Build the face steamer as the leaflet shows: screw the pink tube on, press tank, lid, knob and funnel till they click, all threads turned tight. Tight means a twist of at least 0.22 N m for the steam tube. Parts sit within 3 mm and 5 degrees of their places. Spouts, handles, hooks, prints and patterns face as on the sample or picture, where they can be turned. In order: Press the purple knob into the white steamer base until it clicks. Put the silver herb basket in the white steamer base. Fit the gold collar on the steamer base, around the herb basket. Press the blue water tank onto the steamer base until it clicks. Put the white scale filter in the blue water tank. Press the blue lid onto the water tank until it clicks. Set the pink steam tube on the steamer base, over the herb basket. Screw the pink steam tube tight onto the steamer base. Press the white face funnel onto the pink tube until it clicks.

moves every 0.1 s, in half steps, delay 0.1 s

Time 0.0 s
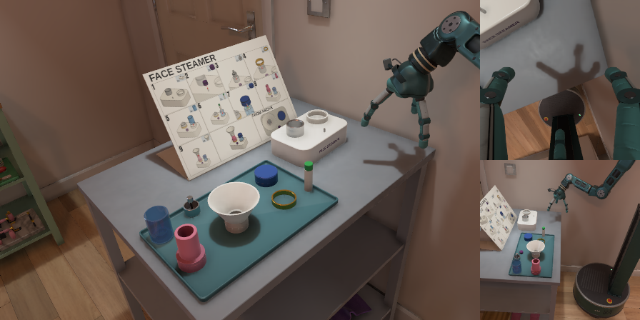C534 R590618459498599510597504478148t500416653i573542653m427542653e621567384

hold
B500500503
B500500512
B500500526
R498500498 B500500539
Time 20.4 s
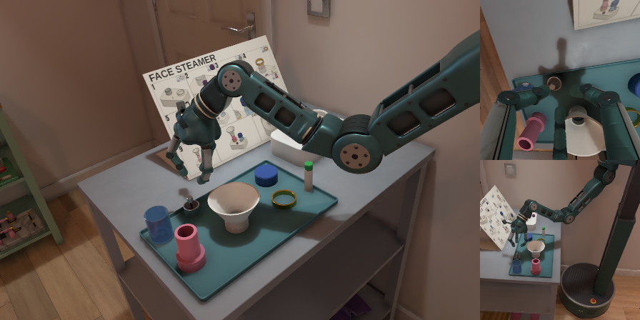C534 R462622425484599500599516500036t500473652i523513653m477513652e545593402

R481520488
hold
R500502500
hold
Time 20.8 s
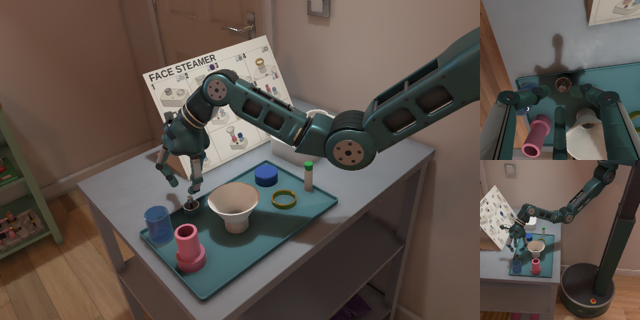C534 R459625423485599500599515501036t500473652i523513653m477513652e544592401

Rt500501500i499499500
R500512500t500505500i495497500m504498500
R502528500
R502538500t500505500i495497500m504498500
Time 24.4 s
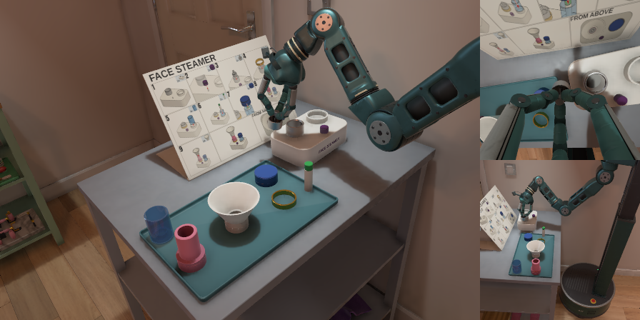C534 R519609476483598506599517500008t500488651i510506652m487507652e572597428

R557502551489500486500t500510495i487493492m514492491
R538512532494500493500i486493492
R518514516m514492492
hold
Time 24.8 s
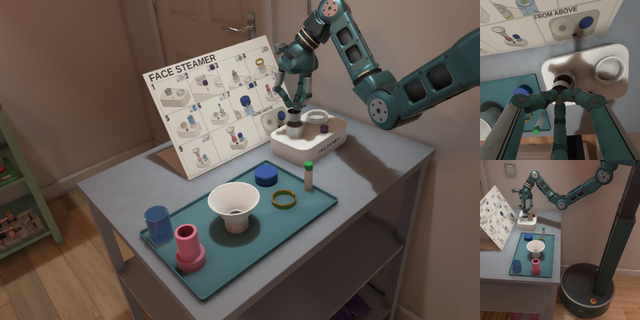C534 R528611484489599500599511499008t500488652i510506652m487507652e575593435

Ri487493492
Ri487493492
hold
R498504500499500496500
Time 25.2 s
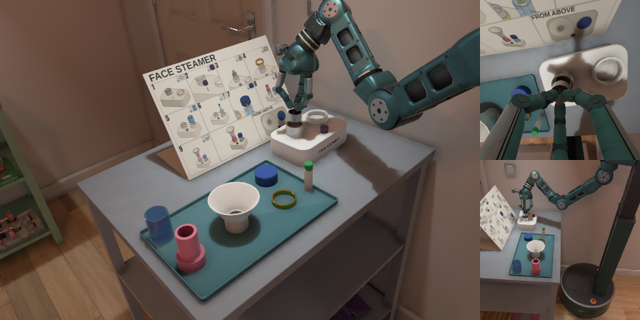C534 R528611484489599500599511499008t500488652i510506652m487507652e575593435

R497510503500500492500
R497516503
R498520500
R500524500
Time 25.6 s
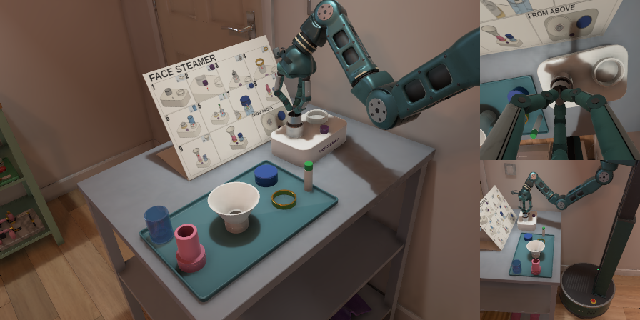C534 R527614484493600500600507499008t500488652i510506652m487507652e574593434

R502526500
R502526500
R500526500
R500522500
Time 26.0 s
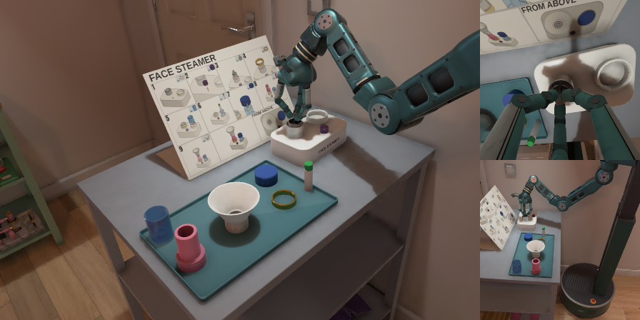C534 R528620484493600500600507499008t500488652i510506652m487507652e575595432

R500518500
R500510500
hold
Ri486493492
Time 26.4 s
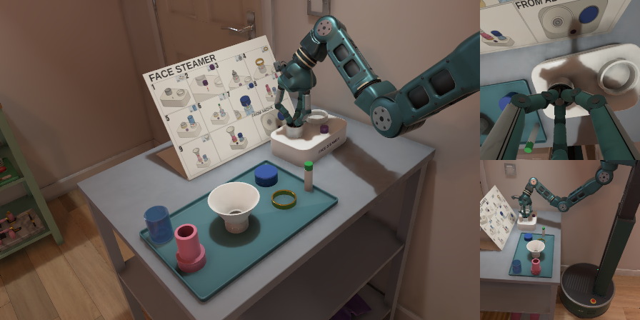C534 R528622484493600500600507499008t500488652i510506652m487507652e576596431

Ri487494492
Rt500509496i488494494m513492493
Rt500504498i494497497m506496497
R500500500500502500500t500499500i500500501m499500500
Rt500499500i501500500
R500498500t500498500i501501500m499501500
R499484494502500500500t500498500i502501499m498501500
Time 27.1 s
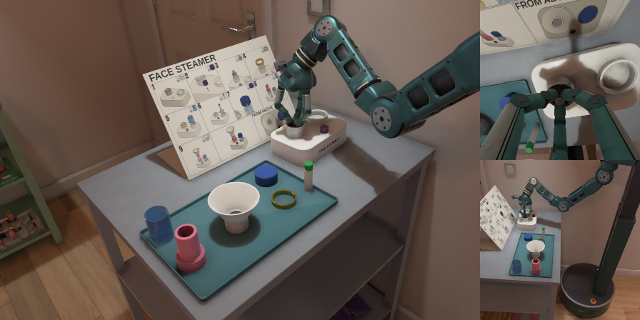C534 R528622484493600500600507498012t500486652i511506653m486508652e576596431

R496466484504500501500t500496499i503502499m497502499
R491464459512500508500t500490500i510506500m492505500
R485476432520500518500t500485500i514508500m487507500
R483490416526498523500t500482501i517510501m484509501
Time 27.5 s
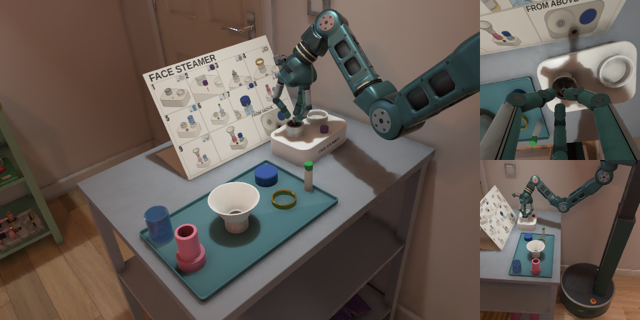C534 R526616478489599507599511499025t500479652i517510652m481511652e576601425

R482498412526498525500t500482500i517510500m483510500
R481504406519498518500t500482500i517510500m483510500
R478510402507498511500m489506500
R475516399497498503500t500493500m495503500
